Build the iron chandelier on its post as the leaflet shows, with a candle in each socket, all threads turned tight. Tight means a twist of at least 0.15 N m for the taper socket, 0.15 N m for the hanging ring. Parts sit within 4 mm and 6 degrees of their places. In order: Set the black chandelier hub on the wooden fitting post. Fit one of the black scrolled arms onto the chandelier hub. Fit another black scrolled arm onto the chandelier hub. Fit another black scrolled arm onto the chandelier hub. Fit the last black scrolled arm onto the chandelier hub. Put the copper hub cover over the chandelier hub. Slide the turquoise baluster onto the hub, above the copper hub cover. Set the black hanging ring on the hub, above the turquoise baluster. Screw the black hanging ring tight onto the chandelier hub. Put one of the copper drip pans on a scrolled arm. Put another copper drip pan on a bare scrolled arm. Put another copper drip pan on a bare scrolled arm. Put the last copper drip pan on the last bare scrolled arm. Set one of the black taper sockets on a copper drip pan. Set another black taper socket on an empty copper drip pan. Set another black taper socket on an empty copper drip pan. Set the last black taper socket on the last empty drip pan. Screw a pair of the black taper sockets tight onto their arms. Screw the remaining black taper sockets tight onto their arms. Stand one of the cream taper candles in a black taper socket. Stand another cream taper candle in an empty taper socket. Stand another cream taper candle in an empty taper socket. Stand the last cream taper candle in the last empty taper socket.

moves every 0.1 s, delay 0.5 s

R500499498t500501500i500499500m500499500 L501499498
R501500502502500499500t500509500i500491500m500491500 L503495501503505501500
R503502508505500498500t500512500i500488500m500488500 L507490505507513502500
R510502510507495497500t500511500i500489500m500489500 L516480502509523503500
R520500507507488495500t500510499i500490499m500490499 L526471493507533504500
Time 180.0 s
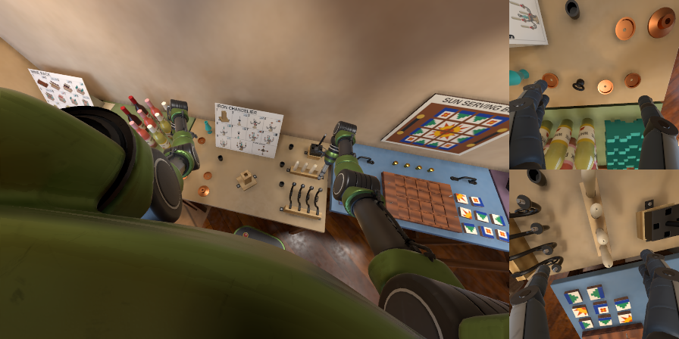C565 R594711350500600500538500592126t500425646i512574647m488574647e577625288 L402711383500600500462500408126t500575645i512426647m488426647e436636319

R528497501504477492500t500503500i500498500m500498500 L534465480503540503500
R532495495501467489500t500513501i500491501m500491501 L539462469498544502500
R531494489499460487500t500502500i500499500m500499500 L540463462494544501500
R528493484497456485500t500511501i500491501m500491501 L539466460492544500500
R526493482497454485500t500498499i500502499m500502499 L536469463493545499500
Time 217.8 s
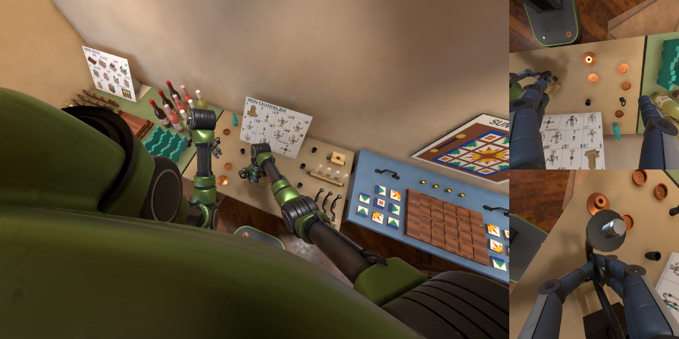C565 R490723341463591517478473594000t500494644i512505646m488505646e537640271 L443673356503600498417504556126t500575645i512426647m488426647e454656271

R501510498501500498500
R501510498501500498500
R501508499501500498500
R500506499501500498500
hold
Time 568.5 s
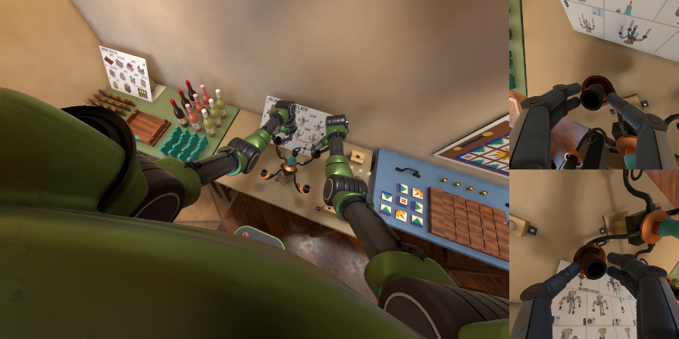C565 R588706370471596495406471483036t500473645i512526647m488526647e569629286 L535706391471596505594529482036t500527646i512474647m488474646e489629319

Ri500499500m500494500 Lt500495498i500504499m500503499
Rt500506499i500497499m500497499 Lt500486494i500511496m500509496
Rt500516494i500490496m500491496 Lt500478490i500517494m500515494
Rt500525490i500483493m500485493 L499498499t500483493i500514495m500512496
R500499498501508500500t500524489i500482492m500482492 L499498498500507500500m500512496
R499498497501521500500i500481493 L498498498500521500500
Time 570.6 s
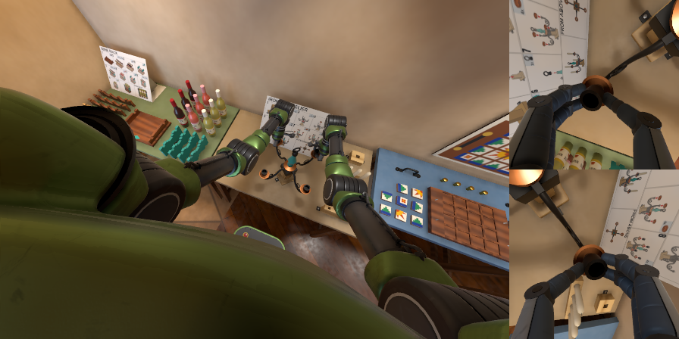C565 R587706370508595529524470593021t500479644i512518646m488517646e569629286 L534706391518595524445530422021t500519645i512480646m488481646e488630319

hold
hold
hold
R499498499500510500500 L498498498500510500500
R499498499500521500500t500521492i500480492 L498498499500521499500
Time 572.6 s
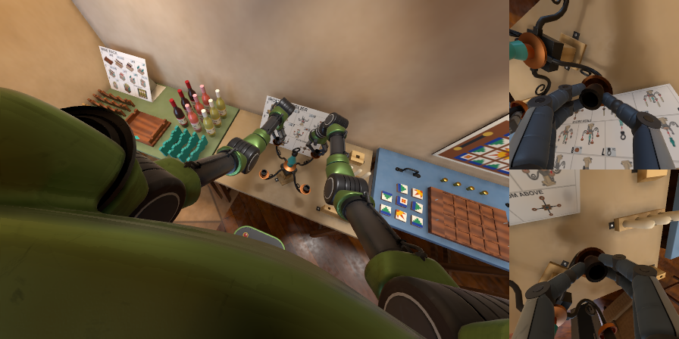C565 R586706370524596486584472453020t500481644i512514645m488521647e569628286 L533706392517596477439529574020t500518644i512480647m488482646e488630319

L499499497500498499500
L499498497500497499500
L499498497499496499500
Rt500518493i500487495m500474489 L499498497499496499500
hold
hold
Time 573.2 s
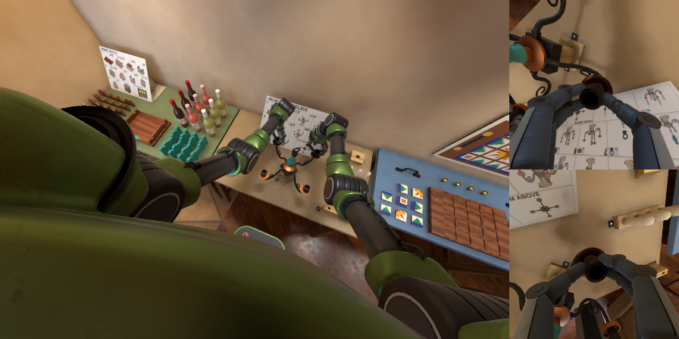C565 R586706370525596485582471451020t500481644i512514645m488521647e569628287 L533706392518596478440529574020t500518644i512480647m488482646e488630318

hold
hold
hold
hold
hold
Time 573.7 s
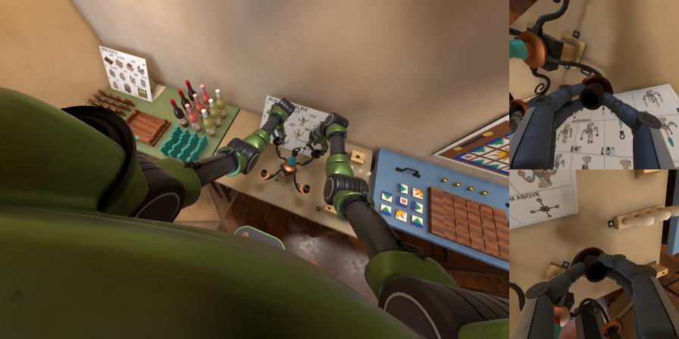C565 R587706370525596485582471451020t500481644i512514645m488521647e569628287 L533706392519596478436529571020t500518644i512480647m488482646e488630319

L500498498
hold
L501498498
hold
Lt500480492i500521491
hold
L500498498
Rm500473488
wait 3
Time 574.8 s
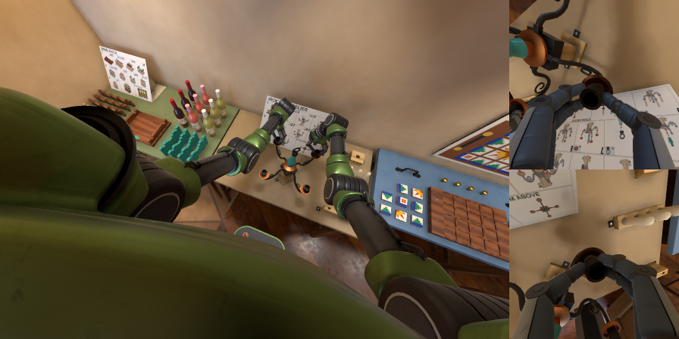C565 R587706370525596485582471451020t500481644i512514645m488521647e569628287 L533706392519596478436529571020t500518644i512480647m488482646e488629319

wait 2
Rt500509497i500494498m500486495 Lt500490496i500511496m500508497
Rt500501500i500499500m500499500 Lt500499500i500501500m500501500
Rt500498500i500501500m500501500 Lt500501500i500498500m500498500
Rt500497500i500502500m500502500 Lt500502500i500497500m500497500
Rt500496500i500503500m500502500 L499499498500500500500t500503500i500496500m500496500
Rt500491501i500512500m500507499 L499499498t500508500i500492500m500492500
R498499497t500490501i500517500m500510499 Lt500513500i500491500m500487500
Rt500492501i500517500m500508499 Lt500510500m500490500
Ri500508500m500504499
Rt500498501i500501501
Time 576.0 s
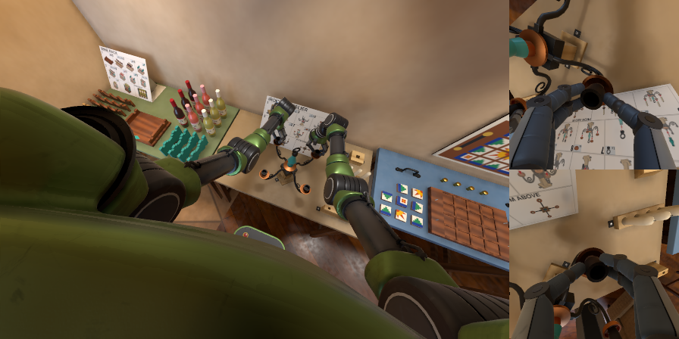C565 R587706371525596485582471451025t500478644i512517646m488524648e569628287 L534706392520596478436529571026t500522645i512478647m488480646e488629319

R500493498i500498500m500499500 L499493499t500500501
R500482498t500499500 L499482498
R504471497500505501500i500499500 L495471497
R513464496500513503500 L487462493501499501500
R525469493500524506500 L474461488502497502500
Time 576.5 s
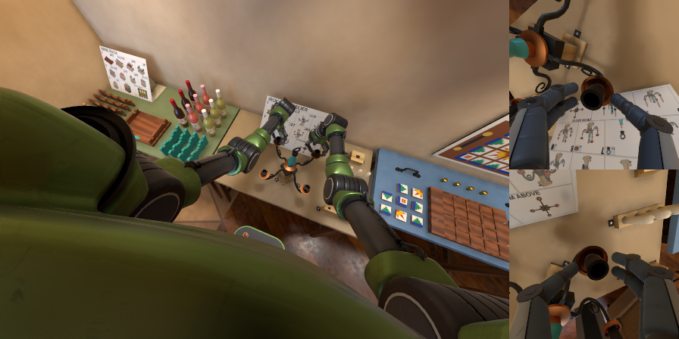C565 R586706370525596485582471451048t500468645i512534646m488533646e569629287 L534706392519596478436529571048t500533645i512468647m488468646e489629320

R538484488501535508500 L460465482503496503500
R546500483502542510500 L448473478503495503500
R548512478503546510500 L440480475503495504500
R546519474504547510500 L437484474503495504500
R543523468506547509500 L436486473503495504500
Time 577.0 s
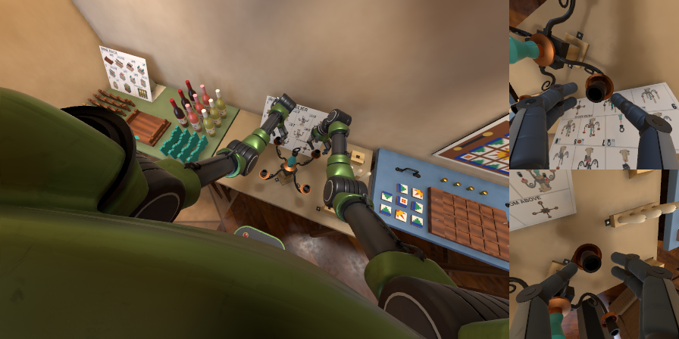C565 R589697370522596483578472444048t500467645i512532647m488532647e571630285 L532697391519596479435528571048t500533646i512468647m488468646e486634315

R541523462507546508500 L435488473503495505500
R539521455508543506500 L435488473503495505500
R534517454507536505500 L435488473504494505500
R527512457505527503500 L435488473504494505500
R519506467503517501500 L436488474503495505500
